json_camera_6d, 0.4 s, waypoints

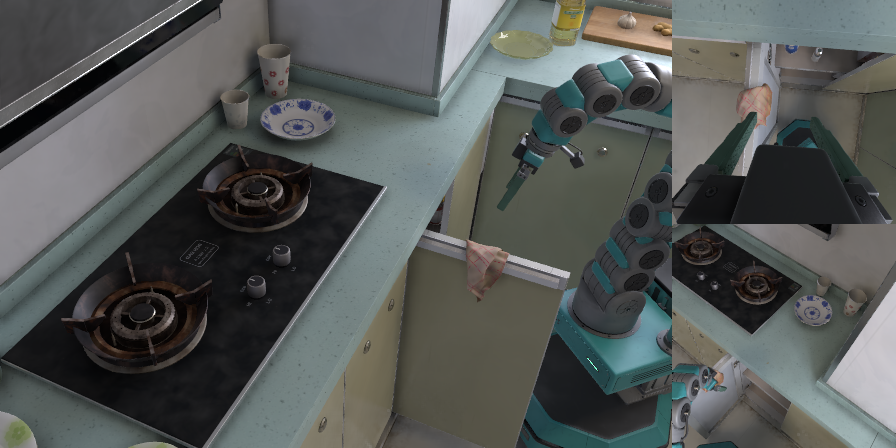R 381 -65 1548, -32 68 66, 41 -53 74, 79. Camera 1782, 1 -77 -64
{"arm": {"position": [0.381, -0.065, 1.548], "rotation": [-0.854, -0.507, 0.113, 0.412, -0.528, 0.742], "gripper": 0.079}}

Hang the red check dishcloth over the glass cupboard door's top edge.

{"arm": {"position": [0.389, -0.076, 1.564], "rotation": [-0.853, -0.510, 0.114, 0.421, -0.542, 0.728], "gripper": 0.079}}
